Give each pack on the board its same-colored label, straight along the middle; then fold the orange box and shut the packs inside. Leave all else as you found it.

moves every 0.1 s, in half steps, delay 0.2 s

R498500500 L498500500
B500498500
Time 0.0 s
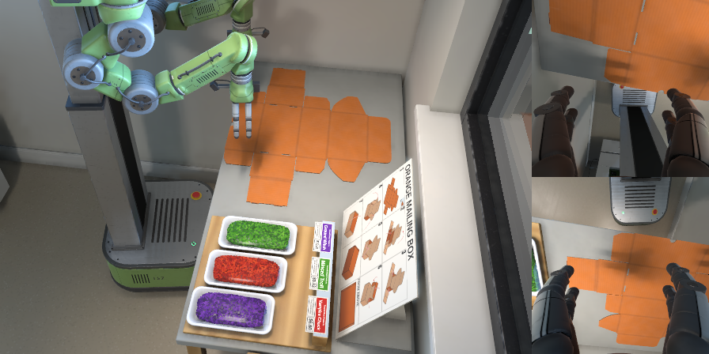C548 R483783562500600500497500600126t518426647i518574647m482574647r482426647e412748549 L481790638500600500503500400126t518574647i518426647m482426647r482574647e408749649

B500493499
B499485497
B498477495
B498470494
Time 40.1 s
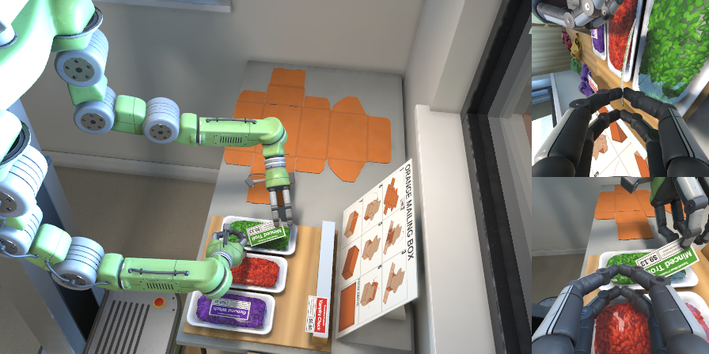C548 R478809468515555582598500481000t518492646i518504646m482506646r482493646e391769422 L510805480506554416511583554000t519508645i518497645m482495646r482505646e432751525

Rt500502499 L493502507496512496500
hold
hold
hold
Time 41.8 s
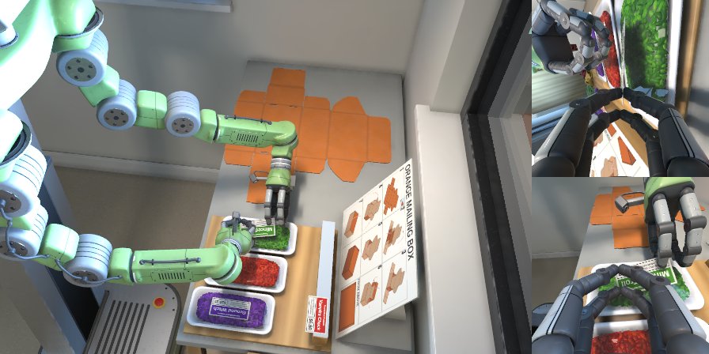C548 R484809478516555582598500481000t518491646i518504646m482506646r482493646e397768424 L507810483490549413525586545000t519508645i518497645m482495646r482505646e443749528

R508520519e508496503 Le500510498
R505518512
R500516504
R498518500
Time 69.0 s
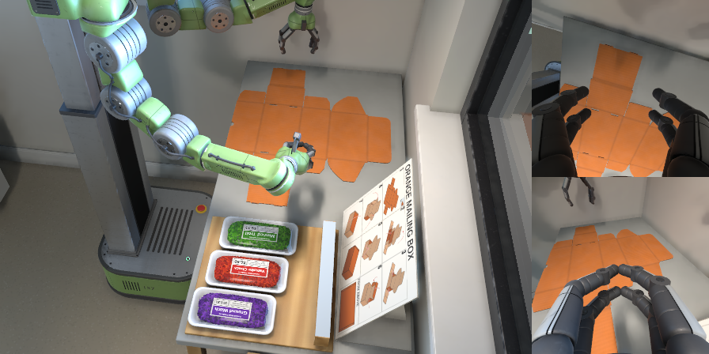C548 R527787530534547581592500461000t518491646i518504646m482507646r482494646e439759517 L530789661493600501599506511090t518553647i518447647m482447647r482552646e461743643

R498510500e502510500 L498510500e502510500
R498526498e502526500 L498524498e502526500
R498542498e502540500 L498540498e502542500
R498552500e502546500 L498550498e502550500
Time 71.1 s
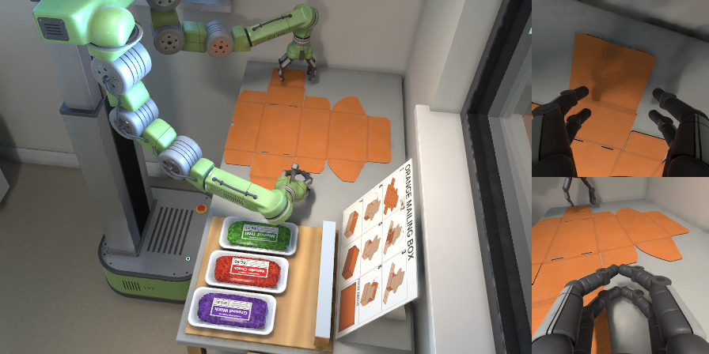C548 R528820530534547582592500461000t518491646i518505646m482507646r482494646e439780516 L530822662493600501599507511090t518553647i518447647m482447647r482552646e460769642

R496514500 L496512500
hold
R498504500
hold
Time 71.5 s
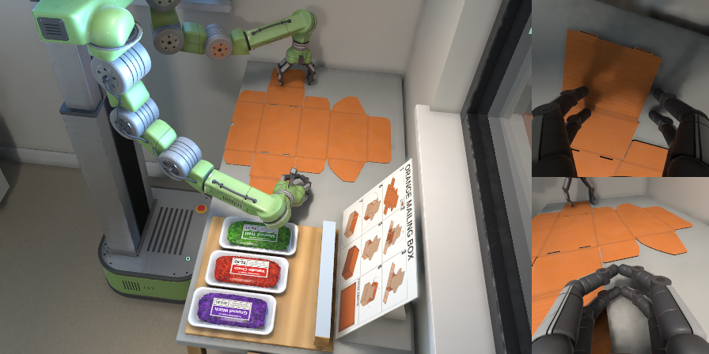C548 R527823530535546581592500461000t518491646i518505646m482507646r482494646e439781516 L530825662494600501599506511090t518553647i518447647m482447647r482553646e459771642

Lr500500501 B499500500
B491500500
B476500500
B460500500
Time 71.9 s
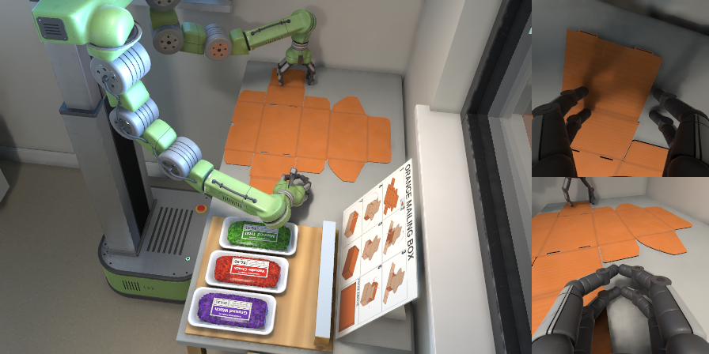C548 R527823530535546581592500461000t518491646i518505646m482507646r482494646e438781516 L529825662494600501599506511090t518553647i518447647m482447647r482554646e458771642

B448500500
Ri500496499 Lr500493501 B443500500
Lt500499500r500493501 B444500500
Lr500495501 B453500500
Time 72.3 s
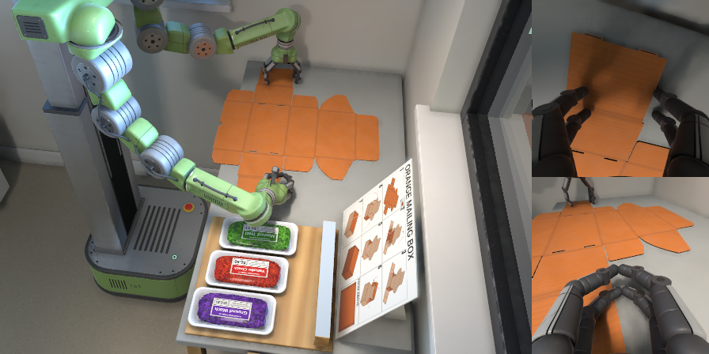C548 R507823533535547581592499461000t518491646i518505646m482508646r482495645e419781519 L509825665494600501599505511091t518554647i518447647m482447647r482555647e438771645

Lr500499500 B466500500
Lr500501500 B484500500
Lt501499500
hold
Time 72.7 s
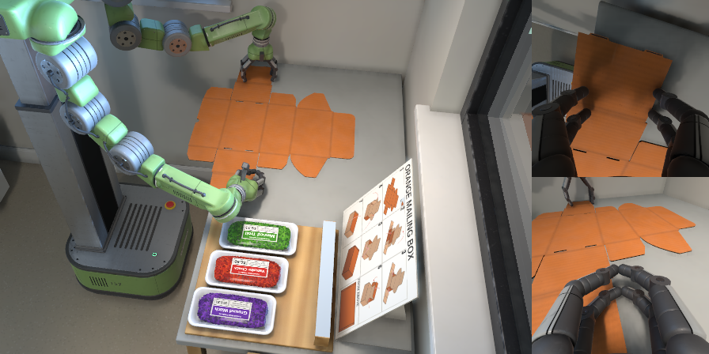C548 R491823535535547581592500461000t518491646i518504646m482508646r482495645e405781521 L494825667494600501599506511091t518554647i518447647m482447647r482552647e425771647

hold
Lr500502500
Lr500504500
L496504500t499501500
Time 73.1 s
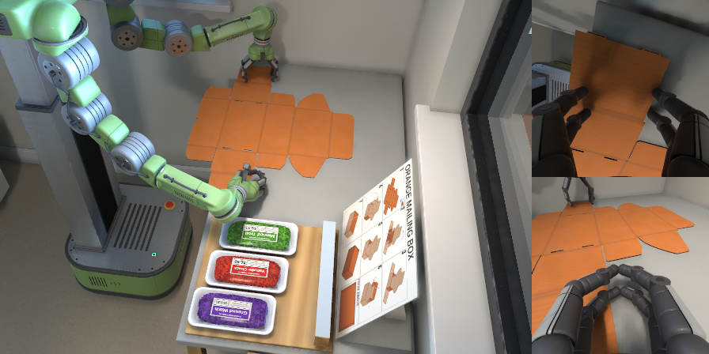C548 R493823535534547581592500461000t518491646i518504646m482506646r482493646e405781521 L496825666494600501599506511089t519552647i518447647m482447647r482551647e425771647

Lr500503499
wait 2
Lr500502500
R502490500t500502499i500498498m500497499r500502499 L500494500500500500500
R508468499t500497500i500504500m500502500r500497500 L500480500
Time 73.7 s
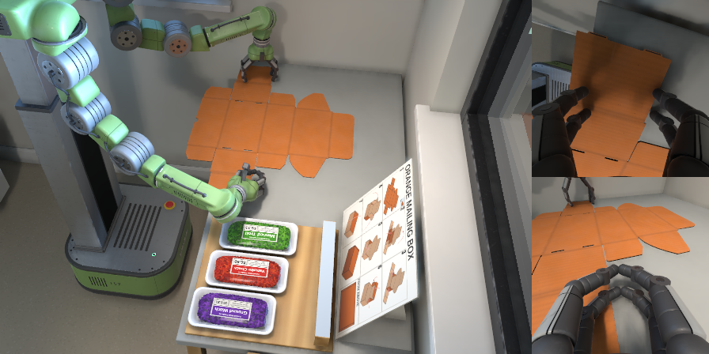C548 R493823535535547581592500461000t518491646i518504646m482507646r482494646e405781521 L495825667494600501599506511090t518553647i518447647m482447647r482554646e425771647

R514448501505504506500t500491501i500512501m500509501r500490501 L492472501500500498500r500499500
R516448505514510521500t500489501i500515501m500512501r500488501 L472480501497500492500
R517456508521518536500 L460496502497500490500r500498500
R517468510526522546500t500497500i500506500 L468510501
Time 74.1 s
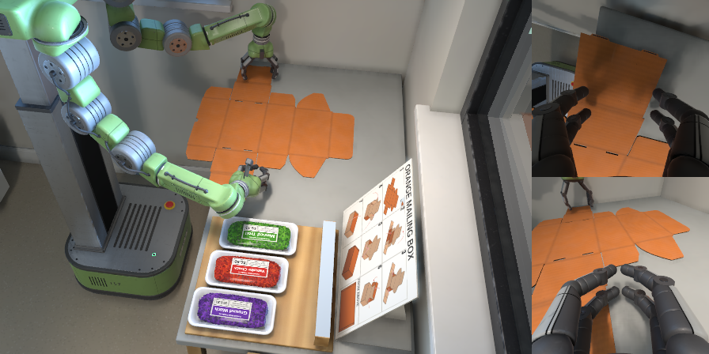C548 R496816535534546582590508458014t518484647i518514647m482514646r482486646e407778521 L494822667497600501599503511090t518553647i518447647m482447647r482554646e422770647

R517480510529522550500i500501500 L484514501500500498500
R519492512531524549500
R517498512531524549500 L500504500
R515502513529524550500
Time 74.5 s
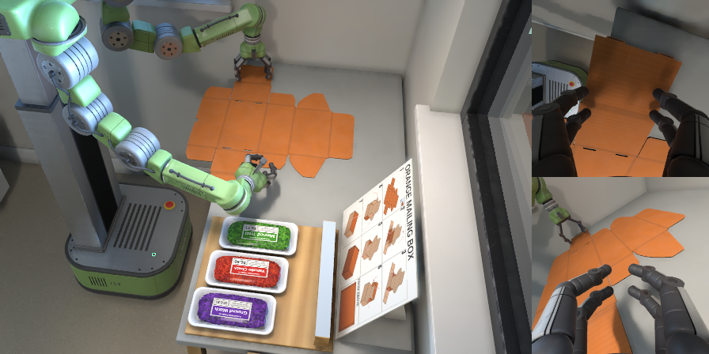C548 R499811537533540586574545450023t518480647i518519647m482519647r482481647e411774519 L490824667500600500599500511090t518553647i518447647m482447647r482553646e417773646

R513504513529524550500
R513512513529524550500
R513520513529524550500
R515524513529524550500
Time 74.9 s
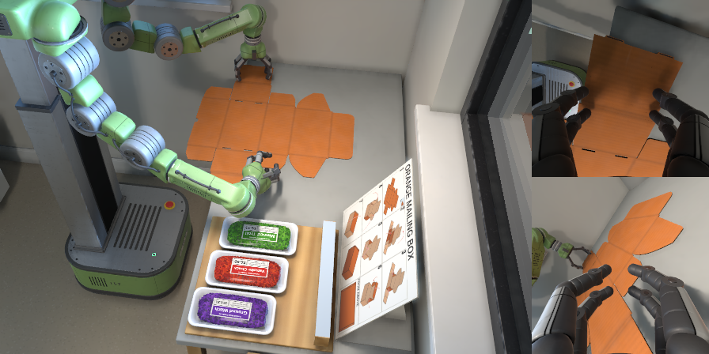C548 R503812540534534588543577454023t518480647i518519647m482519647r482481647e414772519 L490824667500600500599500511090t518553647i518447647m482447647r482553646e417773646

R513522511524520542500
R507512505514512523500
hold
hold
